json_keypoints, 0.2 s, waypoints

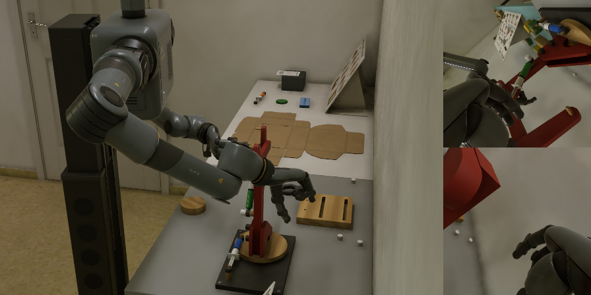R 482 -295 222, 41 -9 -91, 77 57 30, 48, tips 17 2 123, 27 90 125, 6 44 75, -13 41 67. L 348 -9 237, 97 -22 0, 22 97 1, 40, tips 17 -18 123, 26 -75 125, 6 -75 125, -13 -40 67. Base. Camera 369 -1486 907, -6 91 -41, 100 6 -1
{"right": {"points": [432.6, -285.1, 330.9, 456.2, -314.7, 212.1, 508.2, -276.0, 232.1], "thumb": [17.1, 2.4, 123.3], "index": [27.5, 89.8, 125.0], "middle": [5.6, 43.6, 74.9], "ring": [-13.1, 40.6, 66.7]}, "left": {"points": [230.8, 17.9, 236.4, 354.5, 20.4, 237.2, 341.0, -38.4, 236.7], "thumb": [16.7, -18.1, 123.3], "index": [26.1, -75.0, 124.8], "middle": [5.6, -75.1, 124.5], "ring": [-13.1, -40.1, 66.6]}, "base": [0.0, 0.0, 0.000]}

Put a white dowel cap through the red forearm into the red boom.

{"right": {"points": [433.0, -285.3, 330.7, 456.7, -314.8, 211.9, 508.6, -276.1, 231.9], "thumb": [17.2, 2.6, 123.4], "index": [27.7, 90.6, 124.9], "middle": [5.6, 43.7, 74.4], "ring": [-13.2, 40.6, 66.2]}, "left": {"points": [225.1, 18.8, 236.1, 348.8, 21.4, 237.2, 335.3, -37.4, 236.6], "thumb": [16.8, -17.8, 123.3], "index": [26.4, -75.2, 124.8], "middle": [5.6, -75.2, 124.5], "ring": [-13.2, -40.1, 66.7]}, "base": [0.1, 0.0, 0.000]}
